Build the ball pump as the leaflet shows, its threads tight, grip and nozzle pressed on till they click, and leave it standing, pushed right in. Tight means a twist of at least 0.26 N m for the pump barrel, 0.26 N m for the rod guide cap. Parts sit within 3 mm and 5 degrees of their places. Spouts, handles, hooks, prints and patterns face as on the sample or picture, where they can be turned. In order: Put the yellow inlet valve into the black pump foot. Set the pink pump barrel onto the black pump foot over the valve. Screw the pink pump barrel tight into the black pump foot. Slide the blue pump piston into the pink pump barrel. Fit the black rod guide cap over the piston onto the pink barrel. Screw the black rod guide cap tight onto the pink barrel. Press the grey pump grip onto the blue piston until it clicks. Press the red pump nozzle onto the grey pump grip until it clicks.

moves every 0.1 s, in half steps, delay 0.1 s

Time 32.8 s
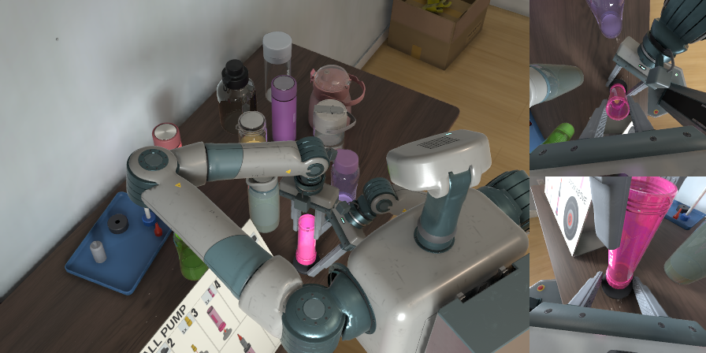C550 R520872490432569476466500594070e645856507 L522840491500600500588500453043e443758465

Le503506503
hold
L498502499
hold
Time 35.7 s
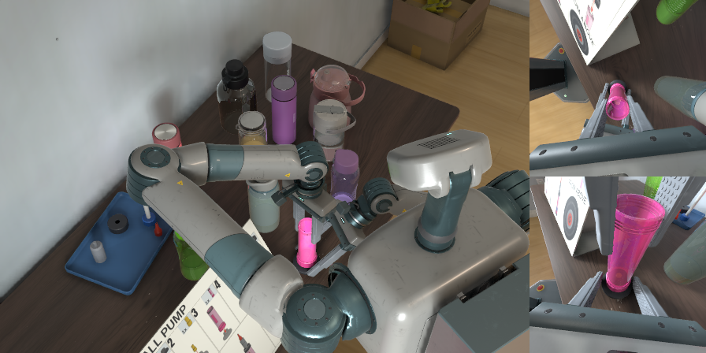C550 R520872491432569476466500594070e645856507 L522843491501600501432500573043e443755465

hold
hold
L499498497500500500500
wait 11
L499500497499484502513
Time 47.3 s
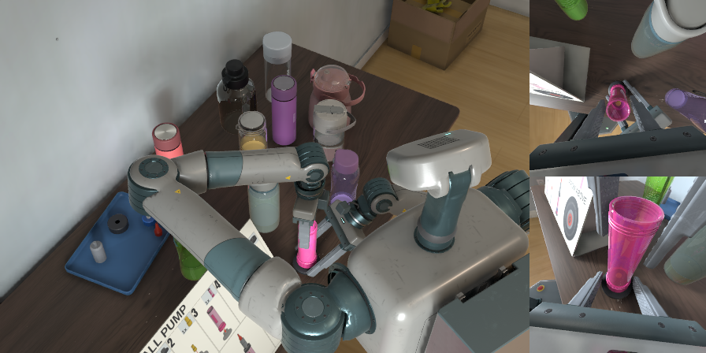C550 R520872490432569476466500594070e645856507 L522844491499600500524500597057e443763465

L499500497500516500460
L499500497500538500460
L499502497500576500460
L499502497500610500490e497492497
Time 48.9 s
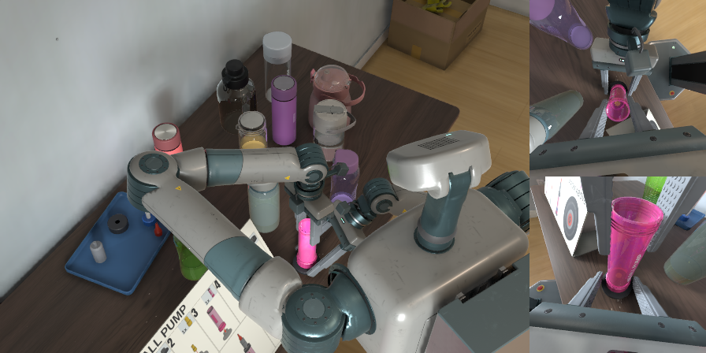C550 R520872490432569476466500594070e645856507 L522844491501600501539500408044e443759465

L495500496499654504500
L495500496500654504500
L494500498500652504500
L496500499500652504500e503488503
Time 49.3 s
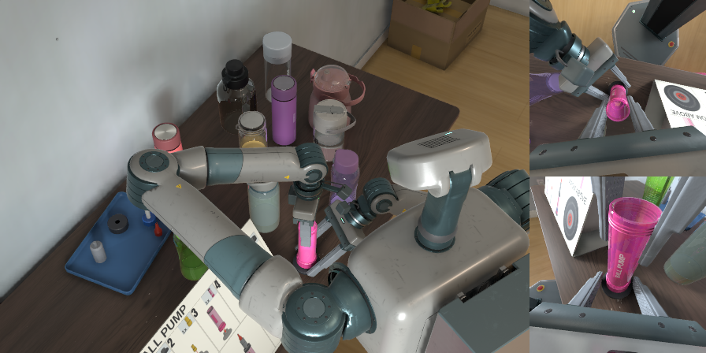C550 R520872490432569476466500594070e645856507 L522844491501600500467501406044e443758465

L496500499500652504500
L496498499501652503500
L496498499501654503500e507488505
L496498499501654503500
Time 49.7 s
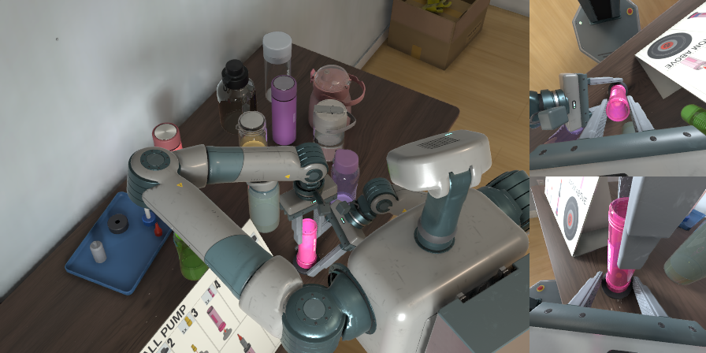C550 R520872490432569476466500594070e645856507 L522844491501600499405501470044e443757465

L498498499503654503500
L498498499503644503500
L498498499501606503500
hold
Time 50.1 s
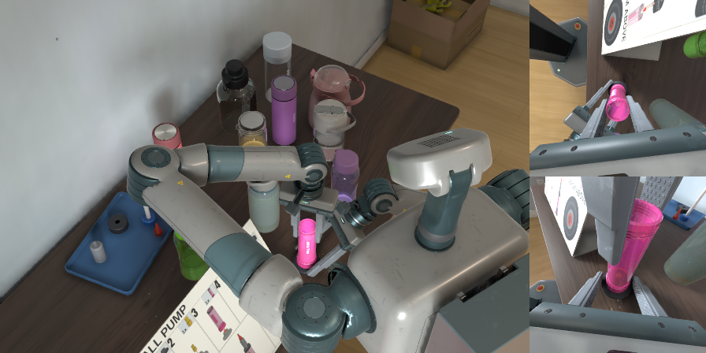C550 R520872490432569476466500594070e645855507 L522844491500600500413500550044e444756466

L498498499502524501500
hold
hold
hold
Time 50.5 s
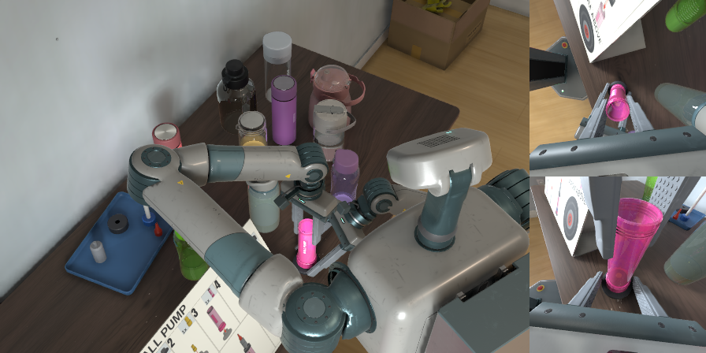C550 R520872490432569476466500594070e645855507 L522844491500600500423500564044e444756466

L500498500502484501513e504494501
L500498500502464501500
L500498500502426501500
L501498498502392501500
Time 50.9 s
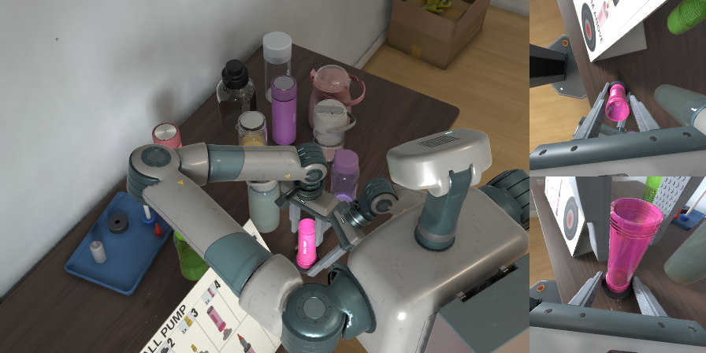C550 R520872490432569476466500594070e645855507 L522844491500600500417500555057e444755466

L501498498502366501500e498506499
L501498498500354500500
L501498498500348500500
L501498498501348498500e495506496
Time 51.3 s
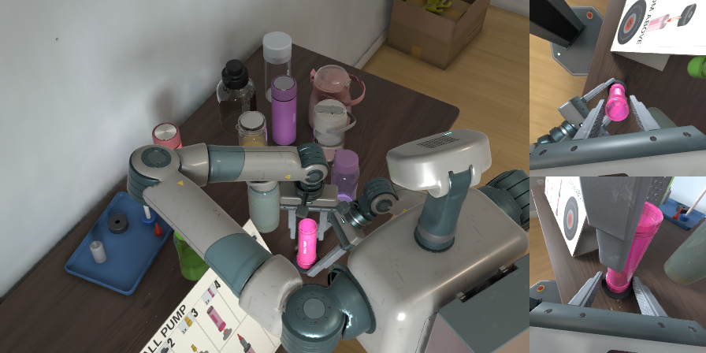C550 R520872490432569476466500594070e645856507 L522844491499600500401499488057e444757466

L499500497501348498500
L499500497503348499500
L499500497500348500500e500508500
L501498498500348500500
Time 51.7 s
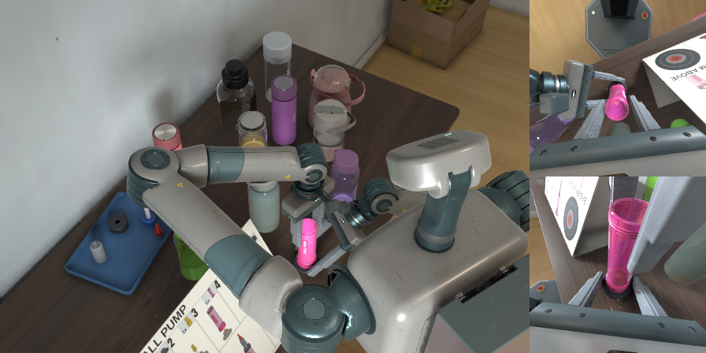C550 R520872490432569476466500594070e645856507 L522844491500600500435500424057e443757465

L501498498500348500500
L501500498501348498500e497508497
L501500498503348499500
L501498498502348501500
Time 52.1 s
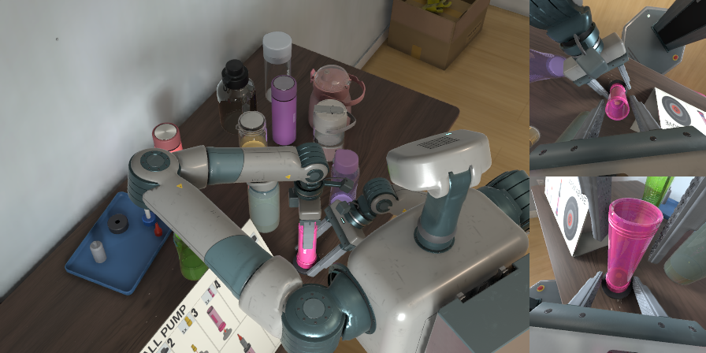C550 R520872490432569476466500594070e645856507 L522844491500600500523500403057e443759465

L501498498500348500500
L501498498500348500500
L501498498501348498500e495508496
L501498498502348501500
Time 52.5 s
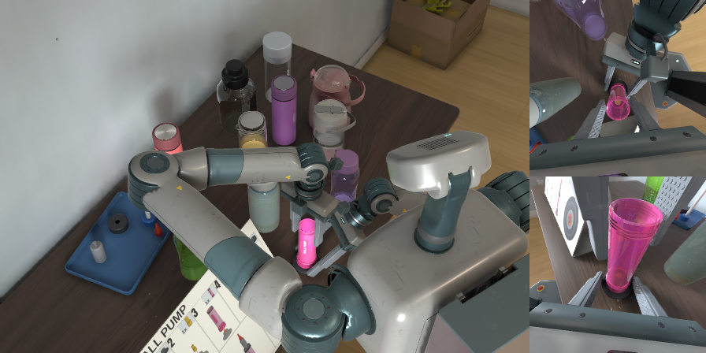C550 R520872490432569476466500594070e645856508 L522844491500600500587500452057e443761465

L501500498502348501500
L501500498502348501500
L501500498501348498500e495510496
L499498497501348498500
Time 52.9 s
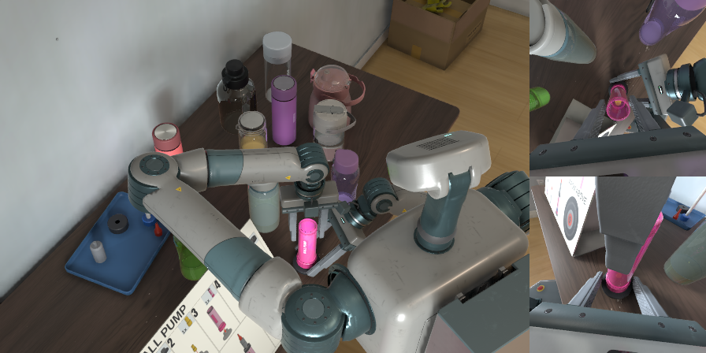C550 R520872490432569476466500594070e645856508 L522844491499600500595501533057e443762465

L499498497501348498500
L501498498500356500500
L501498498500396500500
L501498498500440500500
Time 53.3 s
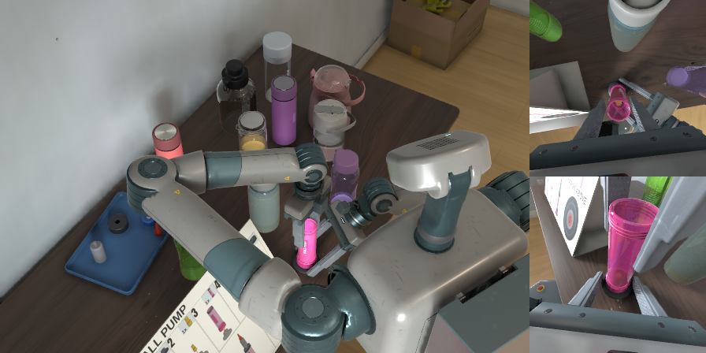C550 R520872490432569476466500594070e645856507 L522844491500600500549500587057e442763465

hold
hold
L501500498
hold
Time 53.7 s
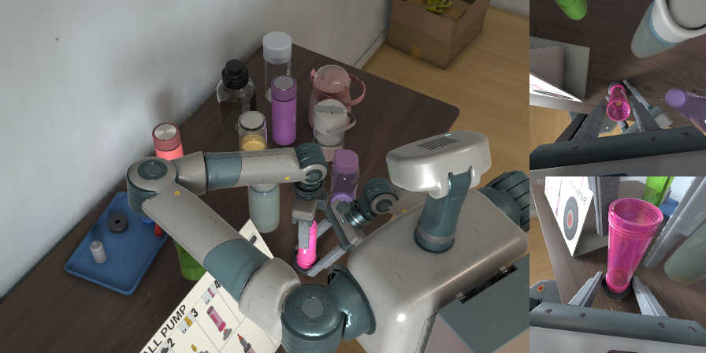C550 R520872490432569476466500594070e645856507 L522844491500600500525500597057e442764465

L501500498500508500460
L501502498500524500460
L501502498499552502460e499490502
L500502496499588502490
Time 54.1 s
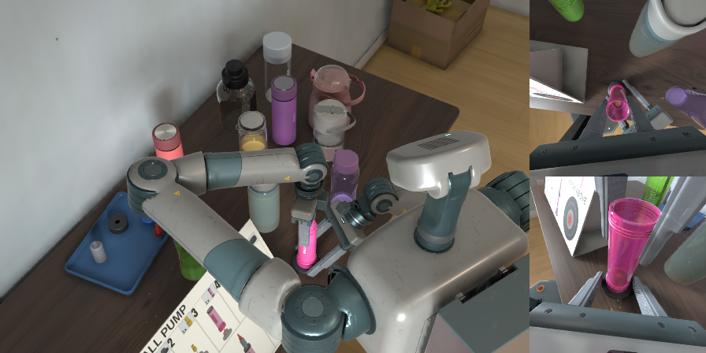C550 R520872490432569476466500594070e645856507 L522844491500600500535500594044e442764465

L500502496499618502490
L500502496499634502490
L500502496499640502500e500492500
Re497500503 L500502496499642502500
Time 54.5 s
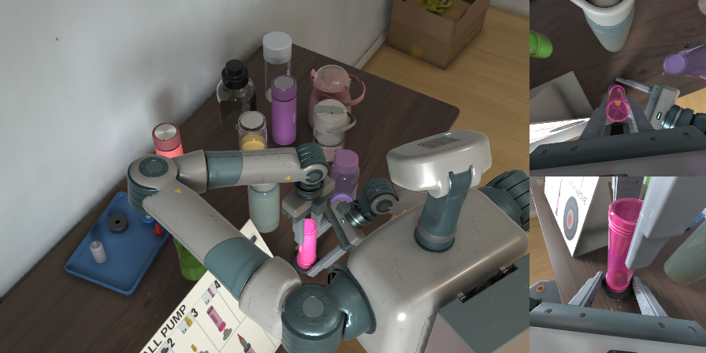C550 R520872490432569476466500594070e645856507 L522844491500600501585500552044e443762465

L500502496499644502500
L498502495499644502500
L498502495499644502500
L498502495499642502500e500492500
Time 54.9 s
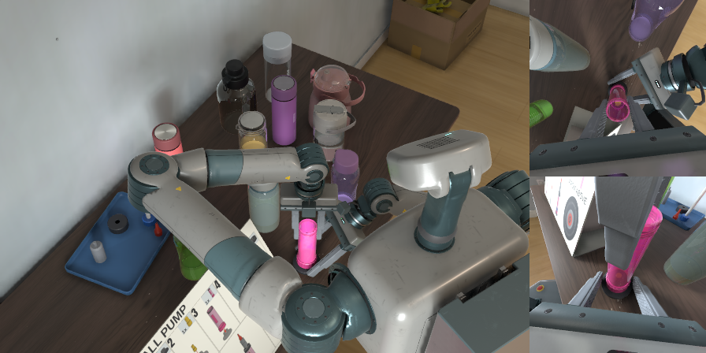C550 R520872490432569476466500594070e645856507 L522844491500600501599500487044e443761465

L497500497499642502500
L497500497499644502500
L497500497499644504500
L497500497499644502500e502490501
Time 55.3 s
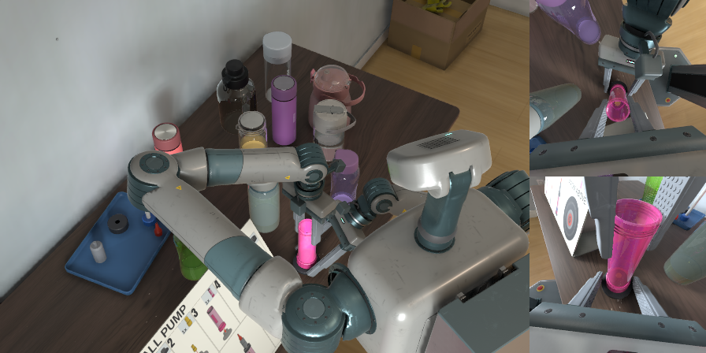C550 R520872490432569476466500594070e645856507 L522844491501600500553500415044e443760465

L495500496501642503500
L495500496501642503500
L495500496501642503500e502488501
L496500499500644504500
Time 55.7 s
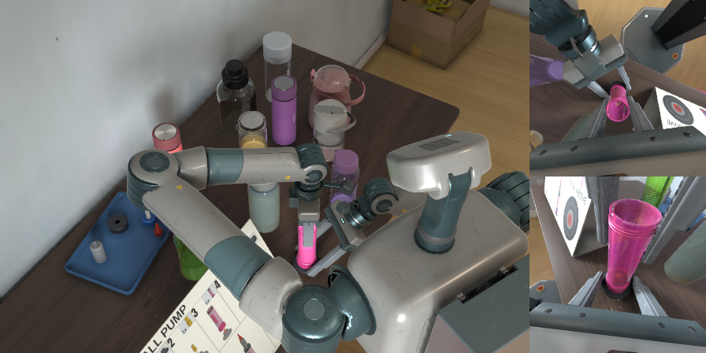C550 R520872490432569476466500594070e645857508 L522844491501600500478501402044e443759465

L496500499500644504500
L496500499500644504500
L496500499501642503500e502490501
L496500499501642503500
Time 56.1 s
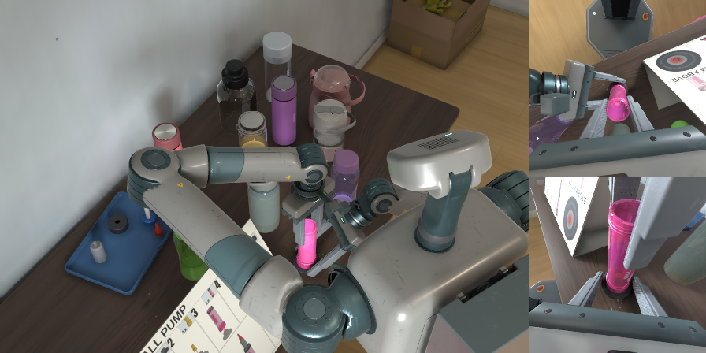C550 R520872490432569476466500594070e645856507 L522844491500600500416500446044e443757466

L496500499501636503500
L498500499501622503500
L498500499501602503500
L498498499501582503500e503494503
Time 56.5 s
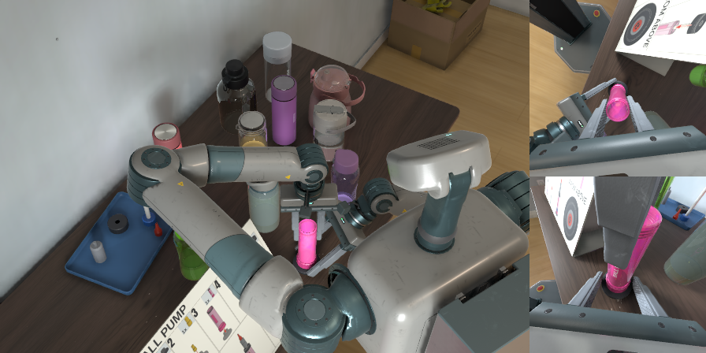C550 R520872490432569476466500594070e645856507 L522844491500600500401500512044e444756466

L498498499502566501500
L498498499502554501500
L498498499501540503500
hold
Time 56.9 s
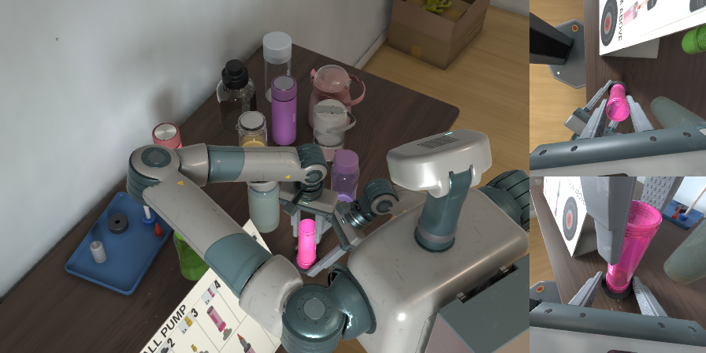C550 R520872490432569476467500595070e645856507 L522844491500600500409500542044e444756466

hold
L498498499502506501500
hold
hold
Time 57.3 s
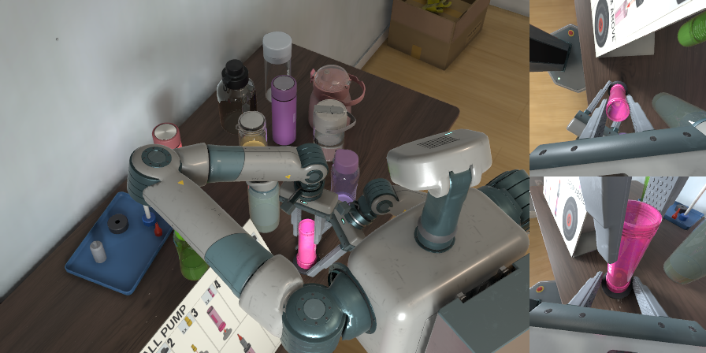C550 R520872490432569476467500595070e645856507 L522844491500600500411500546044e444756466

L498498499501512503500
L500498500501518503500
L500498500501520503500
hold
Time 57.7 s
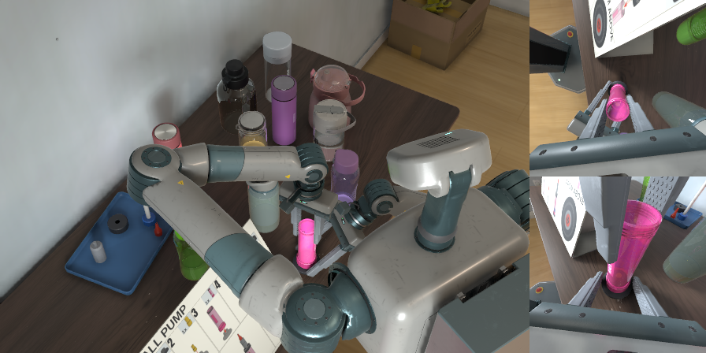C550 R520872491431569478470500595070e645856506 L522844491500600500413500549044e444756466

L499498497
hold
hold
L499498497502512501513
hold
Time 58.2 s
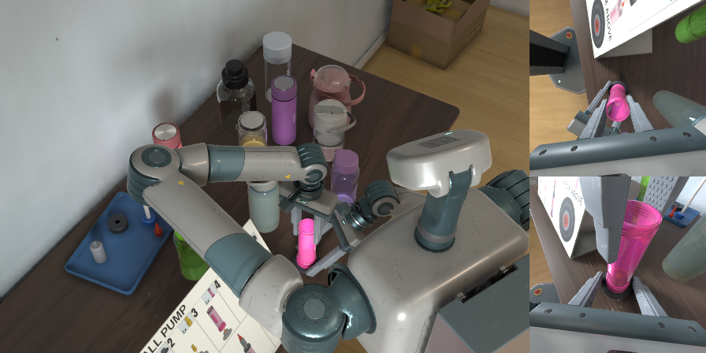C550 R520872491431569479471500596070e645857505 L522844491500600500413500550044e444756466

hold
hold
L501500496500478500500e504496501
L501500498500436500500
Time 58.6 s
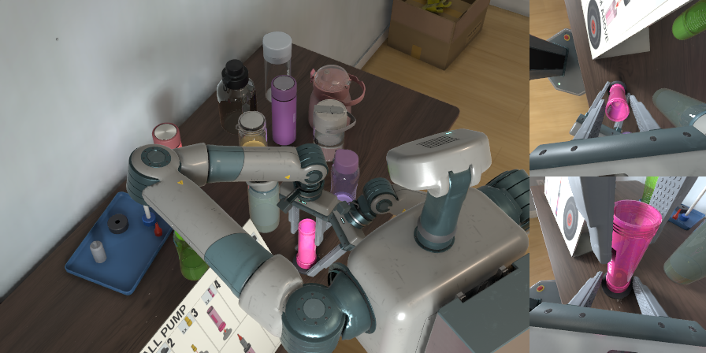C550 R520872491432569476467500594070e645856507 L522844491500600501416500554057e444756466

L501498498500396500500
L501498498500372500500
L501498498500362500500e496506499
L501500498500360500500
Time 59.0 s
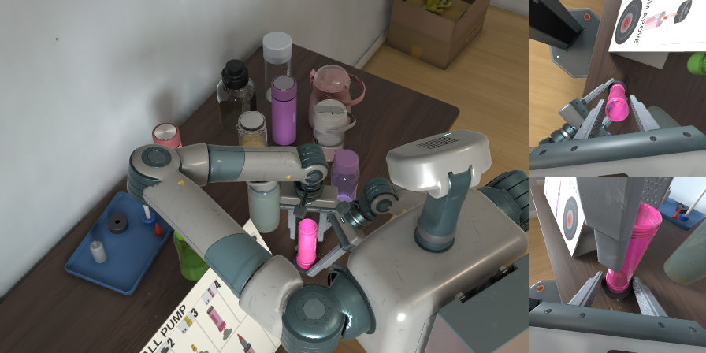C550 R520872491432569476467500594070e645856507 L522844491499600500400499494057e444756466

L501498498500360500500
L501498498501360498500
L501498498503358499500e495508496
L501498498503358499500
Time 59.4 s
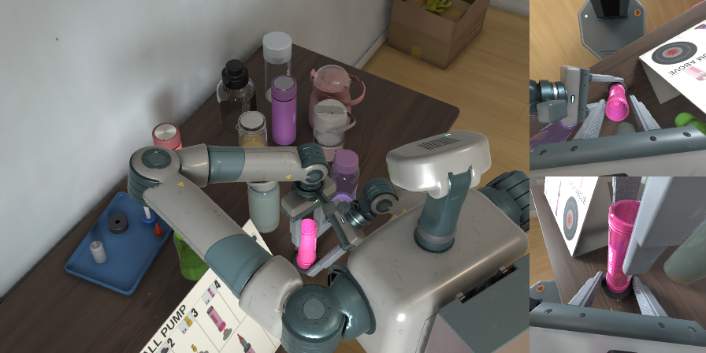C550 R520872491432569476467500594070e645856507 L522844491500600500433500426057e443758466

L501500498500382500500
L501498498500424500500
hold
hold
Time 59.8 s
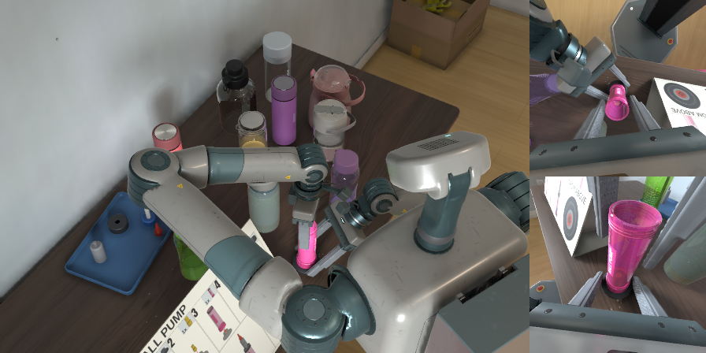C550 R520872491432569476467500594070e645857508 L522844491500600500479500402057e443758466

hold
hold
L499478497501498498500
L496452499501496498500
L489416500501490496500e484444475
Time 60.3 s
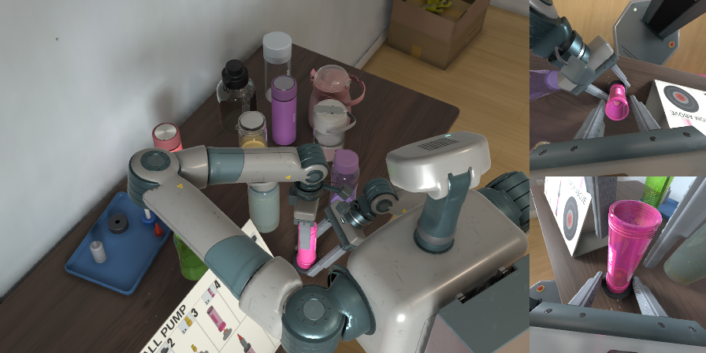C550 R520872491432569476467500594070e645857508 L522844491500600500480500402057e443758466

L480392503500484494500e469430456
L453388510500472487500e448436427
L427394519500464483500
L404406528501456479500
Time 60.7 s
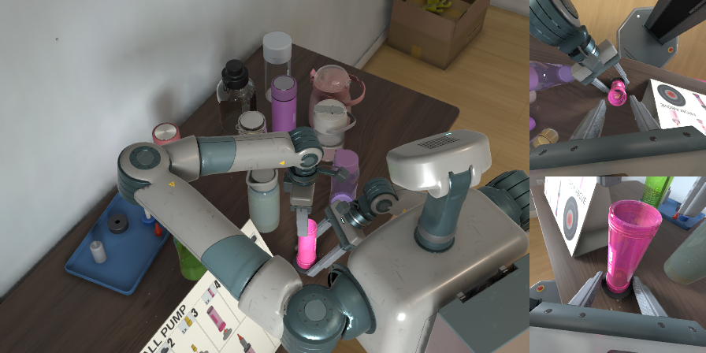C550 R520872491432569476467500594070e645856507 L519829492503600501488501401057e439748460

L392416532501454479500
L387430534502452477500
L382442535504452478500
L377456537506452479500
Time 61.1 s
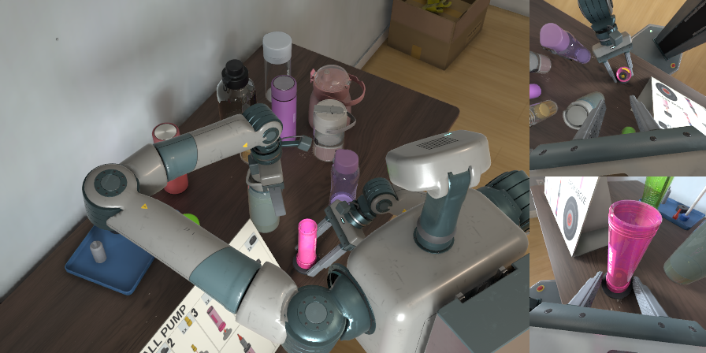C550 R520872491432569476467500594070e645856507 L501814497516599504516502401057e425746437

L375468539507452481500e455518404
L369480541509452482500e463520411
L367490542509452482500
L364498543511452483500
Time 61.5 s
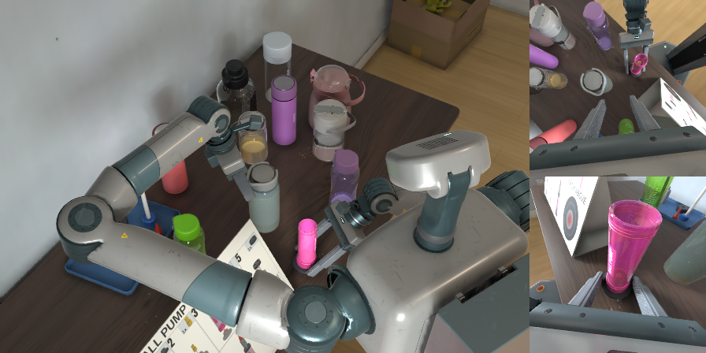C550 R520872491432569476467500594070e645856507 L483809503524596512539502408057e419748425

L364502545513452483481
L364506545514452484500
L364512545514452484500
L362516544516452485500
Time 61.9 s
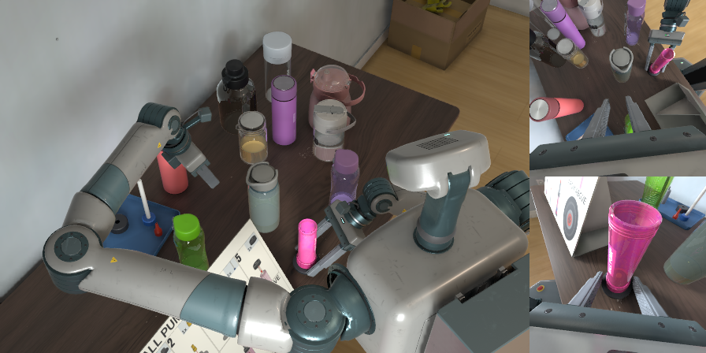C550 R520872491432569476467500594070e645856507 L459810511529592526564501423038e414755411

L364522545516452487500e489534460
L364528545518452487500e492530469
L365532546517452489500
L371536542519452490500
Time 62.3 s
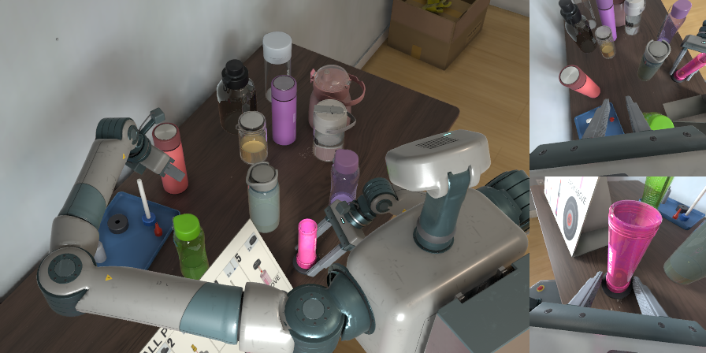C550 R520872491432569476467500594070e645856507 L437813519528587541582501443038e413760405

L381536539518456492500
L412538529515462493500
L444538519512472496500
L475528510508482496500
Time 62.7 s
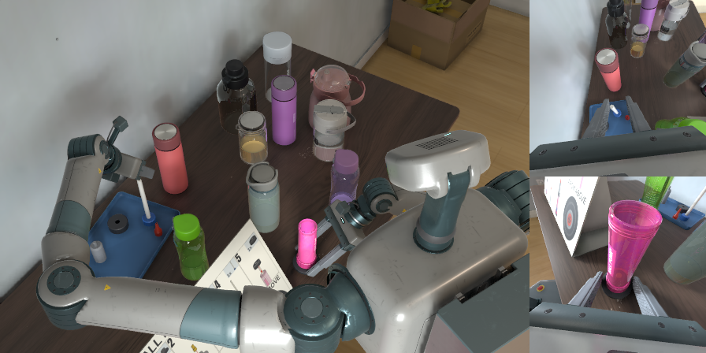C550 R520872491432569476467500594070e645856507 L418820525522581554593500463038e412766403

hold
L500504500502496501500
L502498501
hold
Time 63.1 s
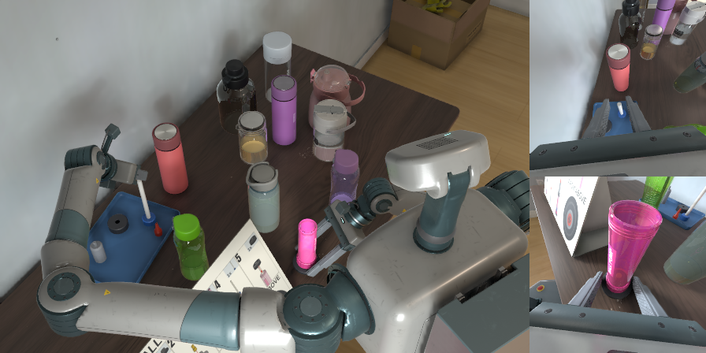C550 R520872491432569476467500594070e645856507 L416823526519580557595500469038e412767402

hold
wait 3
L504498500
L506498500
hold
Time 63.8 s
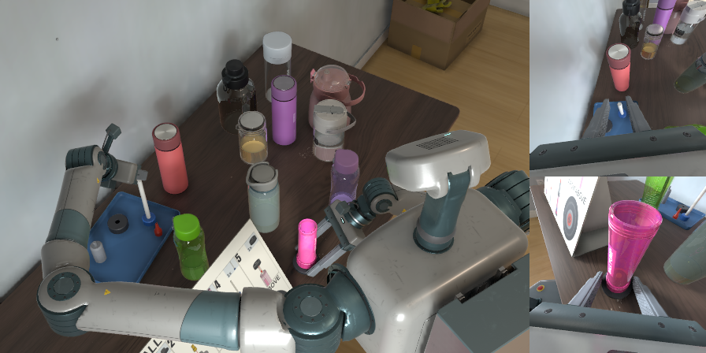C550 R520872491432569476467500594070e645856507 L416823526519580558595500469038e412767402

hold
hold
L504512501
L507526505
L507546509
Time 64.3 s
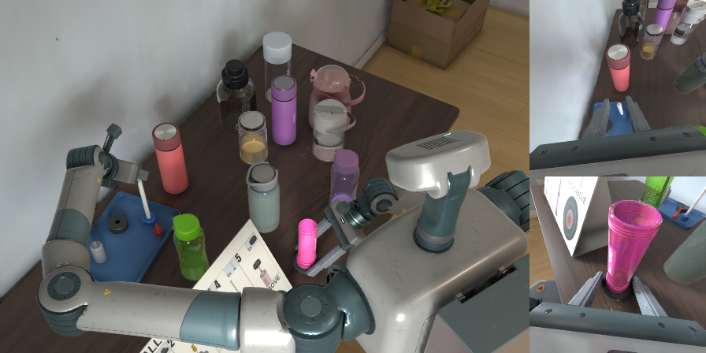C550 R520872491432569476467500594070e645856507 L417824526519580557595500469038e412768402

L508554512
L507554509
L506546507
L505530504
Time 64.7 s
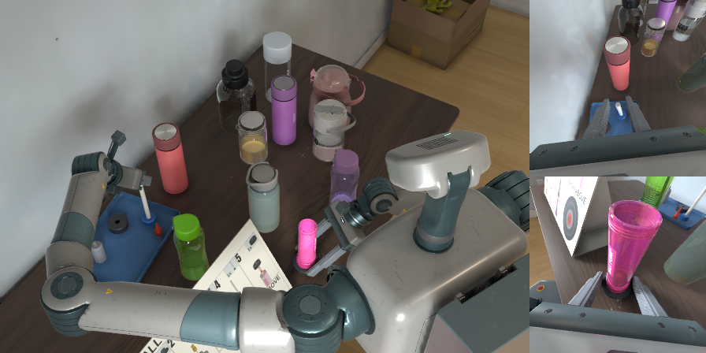C550 R520872491432569476467500594070e645856507 L417831528519580557595500469038e412771404

hold
hold
hold
L503498499500500500462
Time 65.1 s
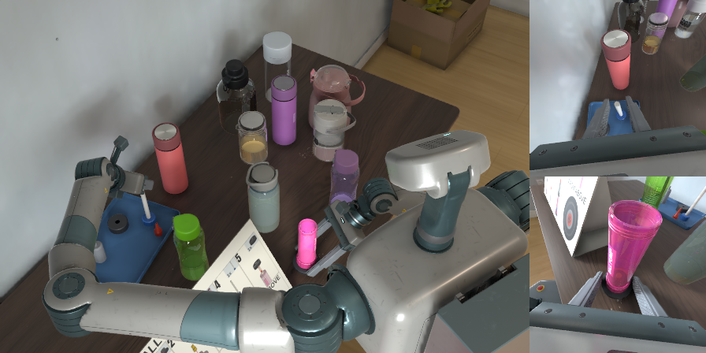C550 R520872491432569476467500594070e645856507 L418835528519580558595500469038e413772405

hold
hold
hold
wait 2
L503476499
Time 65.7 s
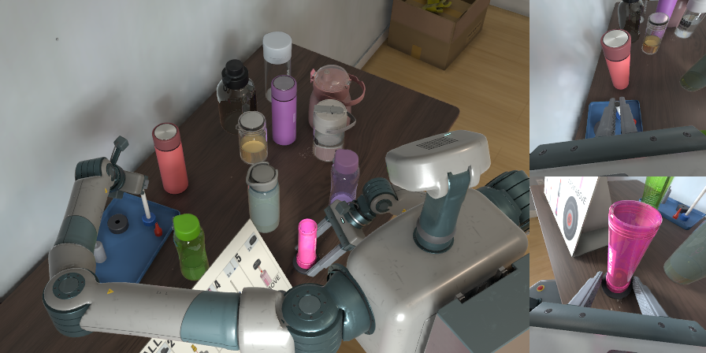C550 R520872491432569476467500594070e645856507 L418835528519580557595500469010e413773405

L501452503500504500500
L491418514500510500500e502466522
L485398524500518500500
L513394516500524500500
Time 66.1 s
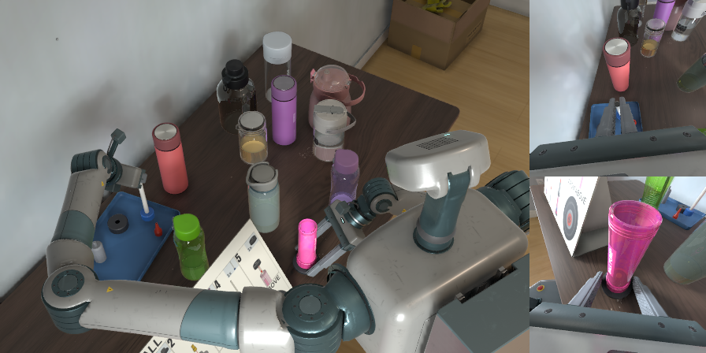C550 R520872491432569476467500594070e645856507 L417828529521580557594500466010e412770405

L555402495500526500500
L599420471500526500500
L621432456500522500500
L631442447500522500500
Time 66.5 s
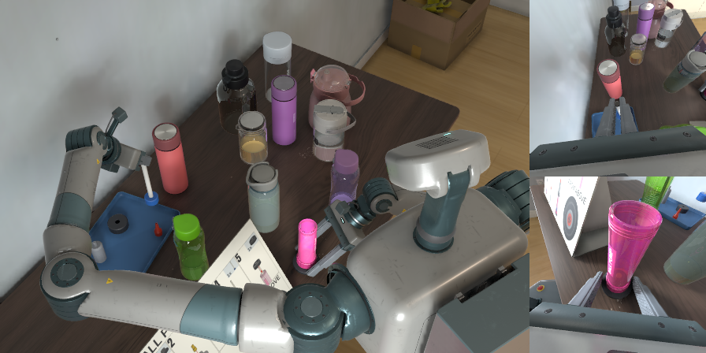C550 R520872491432569476467500594070e645856507 L428812528529580553588500453010e413763406

L634448443500520500500
L637448442500520500500e498474476
L637448442501520498500e500474483
L637448442499520497500e500472487
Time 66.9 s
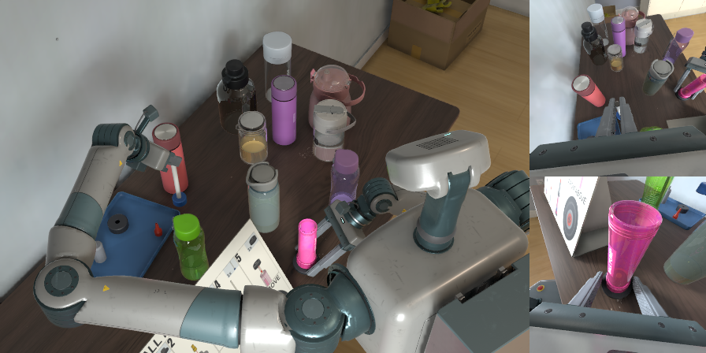C550 R520872491432569476467500594070e645856507 L449803519533580550583501444009e412759401

L639450443499520497500e503474499
L638452445498522499500e504472508
L640456446500524500500e505472515
L642460446500526500500
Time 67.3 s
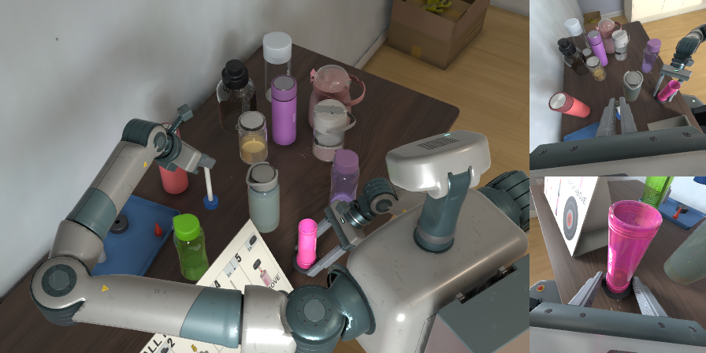C550 R520872491432569476467500594070e645856507 L470796510539580546576501435009e413754401

L646466446501528498500
L647472448499532497500
L647478448498534499500
L649484451498538499500e516478570
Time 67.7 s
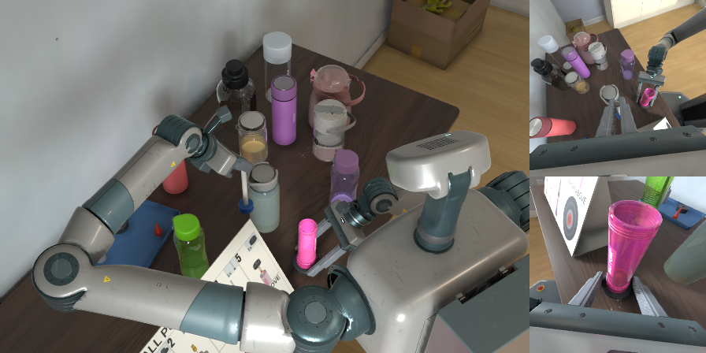C550 R520872491432569476467500594070e645856507 L490792503545580540566501425009e413752404

L649488451500538500500e521476576
L643492453500538500500e523478581
L634496456501536498500e527484583
L602508466501530498500
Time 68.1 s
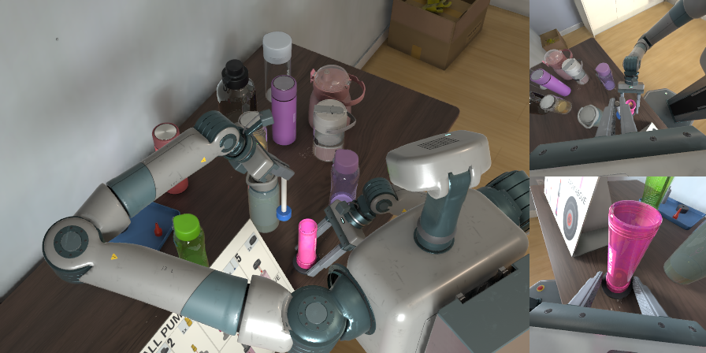C550 R520872491432569476467500594070e645856507 L516790495553580529547501412009e417747419

L569520477501524498500
L535520487
hold
hold
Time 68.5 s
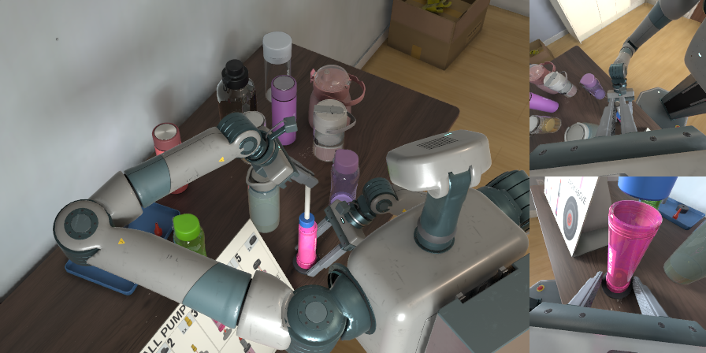C550 R520872491432569476467500594070e645856507 L524793492556580523538500407010e419748425

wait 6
L501500498
hold
hold
L501510498
L503520499
